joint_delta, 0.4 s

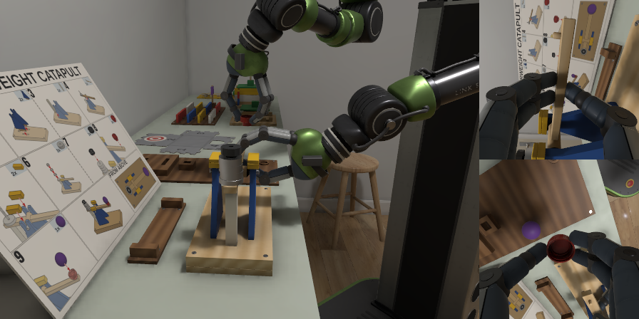R joints -12 -15 115 -38 -87 -109, 392 -225 913, -1 0 -100, -48 88 0, 23, tips 0 -20 145, 12 19 146, -12 20 146. L joints -32 -6 76 15 -23 -18, 509 -84 879, 77 -64 -4, -3 2 -100, 4, tips 0 12 145, 12 -9 146, -12 -9 146. Torso joints 746. Base. Camera 868 399 1069, -56 -77 -31, -81 59 0

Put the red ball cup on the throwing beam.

R471554495564562328485t500508498i500493498m500492498 L500500500499499501496t500479490i500518491m500518491 B500500500
